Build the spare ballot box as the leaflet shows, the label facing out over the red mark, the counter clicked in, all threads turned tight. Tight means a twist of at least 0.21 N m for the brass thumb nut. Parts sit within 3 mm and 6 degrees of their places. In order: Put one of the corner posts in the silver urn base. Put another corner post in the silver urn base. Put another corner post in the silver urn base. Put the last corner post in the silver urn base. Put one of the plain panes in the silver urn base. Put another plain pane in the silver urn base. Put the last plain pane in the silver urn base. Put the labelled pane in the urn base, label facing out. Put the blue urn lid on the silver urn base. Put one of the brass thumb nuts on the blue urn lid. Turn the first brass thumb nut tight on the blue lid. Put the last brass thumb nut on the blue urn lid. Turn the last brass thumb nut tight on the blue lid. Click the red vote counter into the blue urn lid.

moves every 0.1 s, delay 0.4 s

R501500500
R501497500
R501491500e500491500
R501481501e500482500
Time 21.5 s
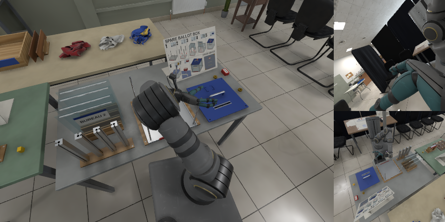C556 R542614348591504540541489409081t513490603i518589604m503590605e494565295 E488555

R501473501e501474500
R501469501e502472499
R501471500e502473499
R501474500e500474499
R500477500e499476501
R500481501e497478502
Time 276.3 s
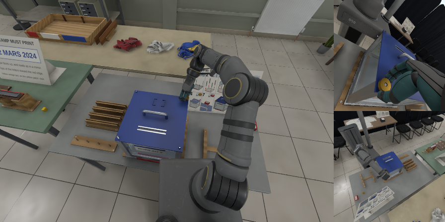C556 R523640364499600500440499420031t513517604i518561605m503561605e552573313 E500556

Rt500505500i500495500m500495500
hold
Rt500504500i500495500m500495500
Rt500499500i499500500m500495500
Rm500497500
Rt501510498i500493498m500498499
Rt502520495i500488497m500496498
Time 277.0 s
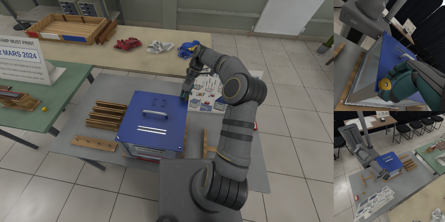C556 R523640364500600500441500419025t513520605i518558605m504557605e552573313 E500556

R501500500500502500500t501517495
R501499500500514500500t501518494i499488496m500494497
R500499499500531500500t502518494i499487496
R500499499500548500500t502519494
R500499499500560500500i500487496
R500499500500566500500t503522492i500485495m501494498
R500499500500568500500t504525491i499484495m501493498
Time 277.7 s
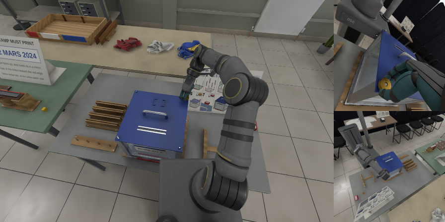C556 R523640364500600500434500425021t512522604i518556605m503554605e552573313 E500556

R499499500500568500500t505526490i498484494
R499499499500568500500m500493497
R499499499500568500500t506526490
R499500499500567500500
R499499499501556500500
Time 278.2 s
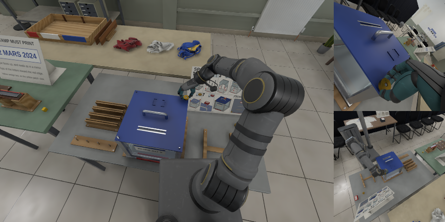C556 R523640364500600500400500507020t511522604i518555605m504554605e555559298 E500556

R499500499501543500500
R499500500500532500500
R499500500500528500500
R499500500500527500500
R498500500500526500500
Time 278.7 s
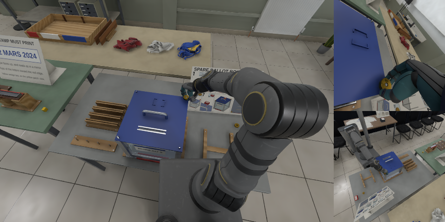C556 R524640364500600500449500586020t511522604i517556605m503554605e545548281 E500556

R498500500500525500500e480499495
R498500500500525499500
R499499500500525499500
R499499501500526499500
R499499501500534499500
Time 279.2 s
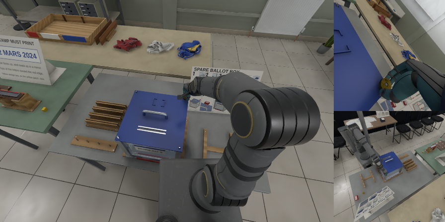C556 R524640364499600500489500599020t512523604i517556605m503554604e538547277 E500556

R499499501500548499500
R499499502500561499500
R499499502501567499500
R499499502500568499500
R500499501500568499500
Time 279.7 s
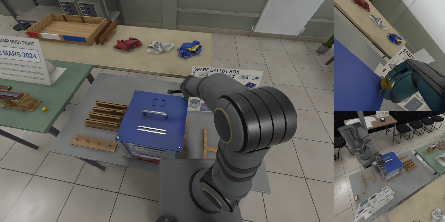C556 R523641364499600499532501595020t512523604i517557605m503555605e531547276 E500556

R500499501499568499500
R500499501500568499500
R500499501499564499500
R500499501500557500500
R500499501499541500500t505525491i500482494
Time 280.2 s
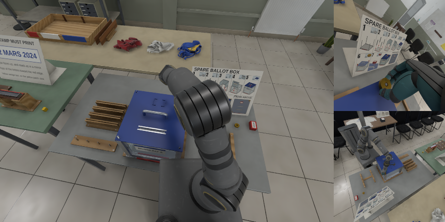C556 R524641364499600500597501524020t512523604i517557605m503554604e516555286 E500556

R501499501500523500500
hold
hold
hold
R501499501500499500500t503518494i500487496m501495498
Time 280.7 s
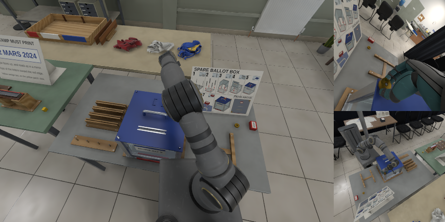C556 R523641364500600500583500444020t512523604i517557605m503554604e509569302 E500556

R501499501500498500500t501505499i500496499m500498500
R501499501500497500500t500499500i500501500m500501500
R501499501499496500500t500499500i500501500m500501500
R501499501499492500500t500499500i500502500m500502500
R501499501500487500500t500498500i500502500m500502500
R500499500500476500500t500497500i500503500m500503500
R500499500500464500500i500502500m500503499
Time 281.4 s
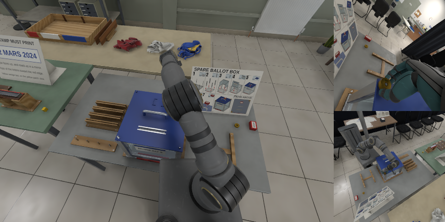C556 R524641364500600500581500442023t512521604i517558605m503555605e509570303 E500556

R500500500500450500500i499500500
R501500500500441500500i500499500
R501499500500435500500m500501501
R500499500500434500500
R500499500500434500500m501500501
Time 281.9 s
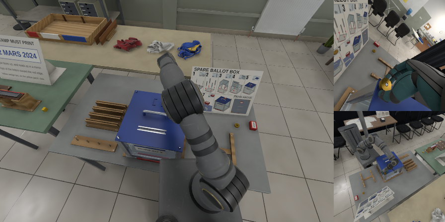C556 R523640364500600500594500465029t512518604i517562605m503559605e509566298 E500556

R500500499500434500500m501500500
R500500499500436501500t501500500
R500501499499439501500
R501500500500449501500
R502499501500462500500
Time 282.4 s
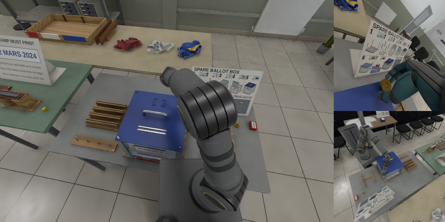C556 R523640365500600500583500556030t512518604i517561605m503561605e519552283 E500556

R502499501501471501500
R501500500500475501500
R502500500500476501500
R501499501500475500500
R501499501500472500500e520501507
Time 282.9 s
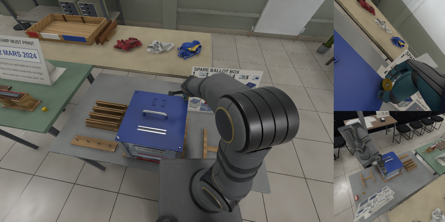C556 R523641364500600499512501599031t513518604i517561605m504561605e532547276 E500556

R500499501500470500500
R501499501500469501500
R499499501500466501500
R500499501500456501500
R500500501500444501500
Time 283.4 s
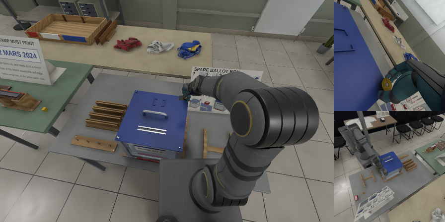C556 R523641364501600499475501597031t513518604i517561605m504561605e539547277 E500556

R502500501500436501500
R502500500500434500500
R502500500500434500500
R502501500500434500500t499501500
R502502500500433500500
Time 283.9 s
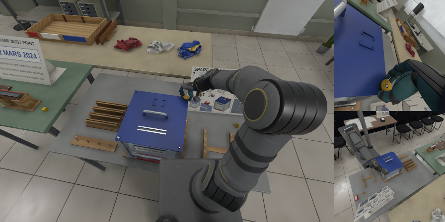C556 R523640364500600500425500566031t513517604i517561605m504561605e548550285 E500556

R502502500500435499500
R501501500499441499500
R501501500499451498500
R501501500499469498500
hold
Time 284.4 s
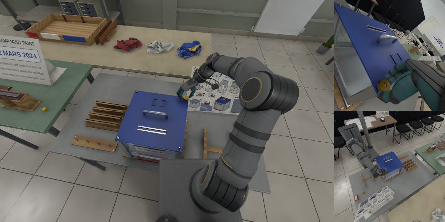C556 R523640364499600501404499472031t513518604i517561605m504561605e556563303 E500556

hold
hold
R500500500500500500500t500503500i500497500m500497500
Rt500504500i500495500m500495500
Rt500504500i500495500
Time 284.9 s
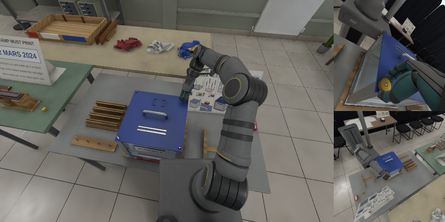C556 R523641364500600500441500420030t512518604i517561605m504561605e552573313 E500556

Rt500499500i500495500m500495500
Ri501500500m500495500
Rm500497500
Rt501512498i500492498m500498499
Rt502520495i499486496m500495497
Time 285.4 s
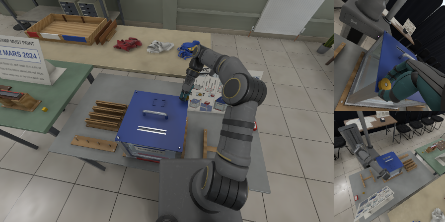C556 R523641364500600500441500419024t512519605i517557606m504555605e552574314 E500556

R501500500500504500500t502517496i499488497
R501499500500518500500t502518495i499487496m500494498
R501499500500534500500m500495498
R501499500500551500500
R500499500500561500500t503521493i499485495m500494498
R500499500500567500500t503523492i499484494
R500499500500568500500t504526490i499482493m501493497
R500499499500568500500
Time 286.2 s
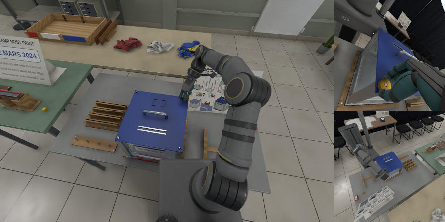C556 R523641364500600500428500431021t512521604i518556605m503554605e554571311 E500556

R500499500501568500500i499483494
R500500499500568500500
R500500499500565500500
R499500499500553500500
R499500499500540500500
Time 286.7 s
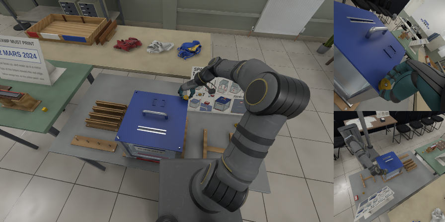C556 R523641364500600499402500521020t511521604i518555605m504553605e554556294 E500556

R499500500500531499500
R500500500500528499500t507525491m500492497
R499500499500527499500
R499500499500526500500
R499500500500525500500
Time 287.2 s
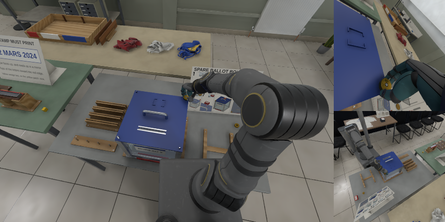C556 R524641364500600500455500589020t510522604i518555605m504554605e544548280 E500556

R499500500500525500500e481501497
R499500500500525499500
R499499500500525499500
R499499500500535499500
R499499501500549499500
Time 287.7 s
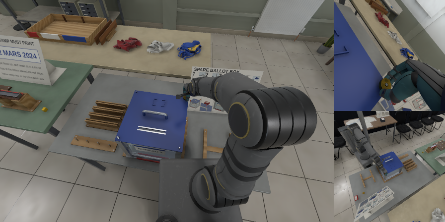C556 R523641364499600500494500600020t511522604i518556605m503554605e536547276 E500556

R499499501500562498500
R499499501500567498500t506525491i499481493
R499499501500568499500
R500499501500568499500
R500499501500568499500
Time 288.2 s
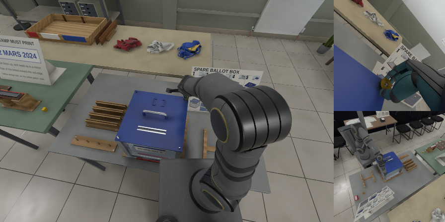C556 R523641364499600499541501591020t511522604i518556605m503554605e528548277 E500556

R500499501500568499500
R500499501500563500500
R500499501499556500500
R500499501499539500500
R500499501499521500500
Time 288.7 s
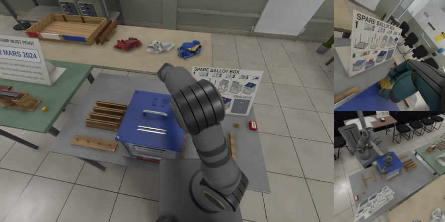C556 R524641364499600500599501512020t513522604i517556605m503554605e513558290 E500556

R500499501
hold
hold
R500499501500499500500t502517495i500487496m500496499
R500499501500498500500t500504499i500497499m500499499
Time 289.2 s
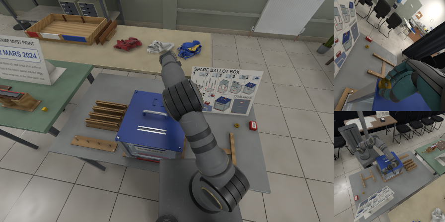C556 R524641364500600500581500442020t513522604i517556605m503554605e509570303 E500556

R500499501500497500500t500499500i500501500m500501500
R500499501500496500500t500498500i500501500m500501500
R501499501500493500500t500498500i500501500m500502500
R501500501500488500500t500498500i500501500m500502500
R501500500500476500500t500496500i499503500m500504500
R500499500500463500500
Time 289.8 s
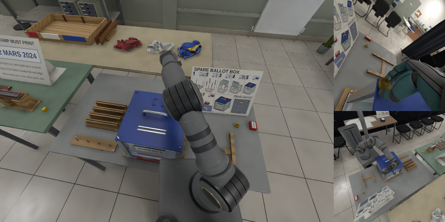C556 R523641364500600500581500442023t513521604i517558606m503555605e509570303 E500556

R500499500500450500500
R501499500500441500500i501500500m501501500
R501500500500436500500t501500500
R501499500500434500500t500501500
R500500500500434500500
